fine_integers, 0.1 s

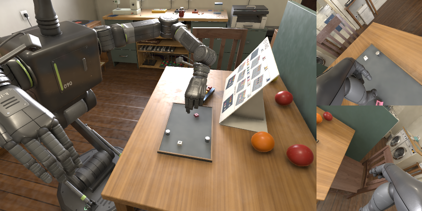R 410 -294 289, 0 0 -100, 100 0 0, 96, tips 15 -12 123, 21 106 124, 4 106 125, -13 107 122, -28 104 102. L 493 217 73, -1 0 -100, -8 100 0, 12, tips 15 -27 125, 15 -66 126, 6 -43 74, -9 -40 66, -21 -39 59. Camera 704 -387 560, -42 68 -60, 87 50 -4
41022,-29360,28880,-22211,-22197,25,9600,1493,-1202,12307,2112,10564,12424,394,10632,12533,-1255,10667,12163,-2814,10435,10223,49346,21743,7275,1316,-31320,-55,1247,1516,-2713,12456,1547,-6577,12559,580,-4343,7430,-949,-3999,6571,-2149,-3887,5906

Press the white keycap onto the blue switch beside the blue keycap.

40994,-29368,28893,-22211,-22202,22,9600,1492,-1200,12307,2112,10562,12425,393,10631,12533,-1256,10666,12164,-2815,10434,10224,50439,14884,6967,2000,-31307,68,1274,1533,-2680,12467,1528,-6601,12558,567,-4338,7434,-954,-3931,6524,-2134,-3886,5909
